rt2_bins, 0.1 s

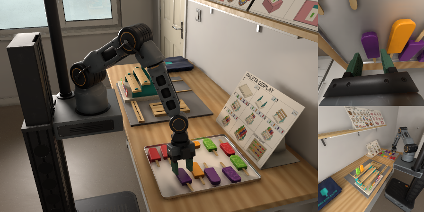R 366 -364 52, 1 -24 -97, 99 13 -2, 48. Base. Camera 67 -1210 775, 21 87 -45, 97 -25 -1

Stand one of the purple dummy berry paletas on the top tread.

0 128 128 128 128 128 128 124 128 128 128
